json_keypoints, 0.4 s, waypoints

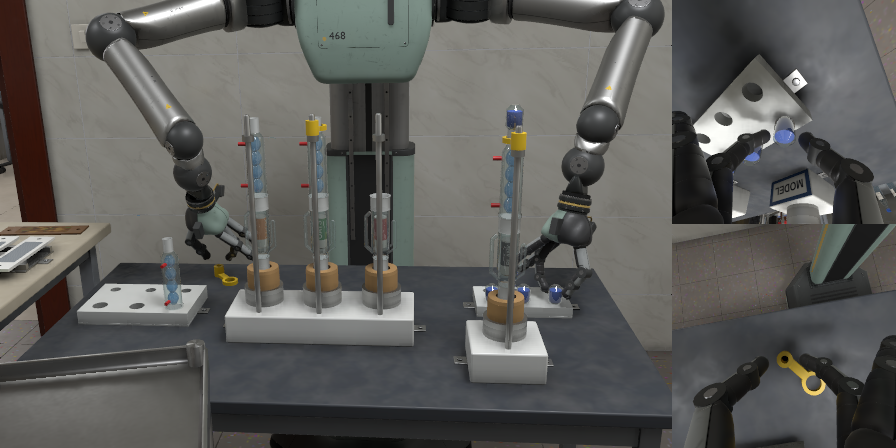R 274 -324 53, -42 4 -91, 11 99 0, 34, tips 0 -27 145, 23 102 129, 0 25 147, -23 102 129. L 447 382 57, 18 -18 -97, 72 70 0, 32, tips 0 26 145, 23 -101 131, 0 -23 147, -23 -103 129. Base. Camera 1784 99 611, -95 -10 -31, -9 100 -3
{"right": {"points": [324.4, -328.6, 162.1, 271.2, -350.5, 53.3, 277.0, -296.7, 53.1], "thumb": [0.0, -26.7, 144.6], "index": [23.0, 102.5, 129.3], "middle": [0.0, 25.2, 146.6], "ring": [-23.0, 102.5, 128.9]}, "left": {"points": [424.5, 403.8, 172.7, 465.0, 399.7, 56.9, 428.1, 363.6, 56.7], "thumb": [0.0, 26.0, 144.8], "index": [23.0, -100.9, 130.8], "middle": [0.0, -23.3, 146.8], "ring": [-23.0, -102.7, 128.9]}, "base": [0.0, 0.0, 0.000]}

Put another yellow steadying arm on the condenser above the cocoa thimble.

{"right": {"points": [324.1, -328.7, 162.2, 270.9, -350.7, 53.4, 276.7, -296.6, 53.2], "thumb": [0.0, -26.8, 144.5], "index": [23.0, 102.8, 129.0], "middle": [0.0, 24.7, 146.5], "ring": [-23.0, 102.0, 129.3]}, "left": {"points": [424.3, 403.7, 165.1, 458.6, 393.4, 49.4, 434.5, 369.8, 49.3], "thumb": [0.0, 16.2, 142.7], "index": [23.0, -100.9, 129.8], "middle": [0.0, -9.7, 142.8], "ring": [-23.0, -100.7, 130.9]}, "base": [0.0, -0.1, 0.000]}
